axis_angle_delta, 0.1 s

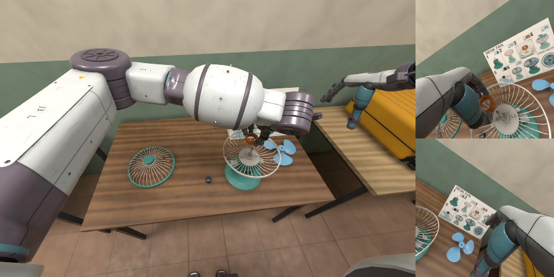R 550 -497 414, 0 0 -100, 100 0 0, 119, tips 21 -14 152, 30 130 154, 6 130 155. L 540 -211 305, 1 0 -100, -96 -27 -1, 42, tips 22 -26 153, 34 -89 155, 9 -89 154. Camera 169 -6 759, 64 -4 -77, -7 -100 0

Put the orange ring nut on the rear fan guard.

right position: 0.0 0.0 0.0; rotation: 0.33 -0.92 -0.23 0.1
left position: -0.8 -1.1 -1.6; rotation: -0.01 0.74 0.67 0.6; gripper: 2.8; thumb: 0.1 -1.6 -0.3; index: -0.1 0.9 -0.1; middle: 0.0 0.8 -0.2
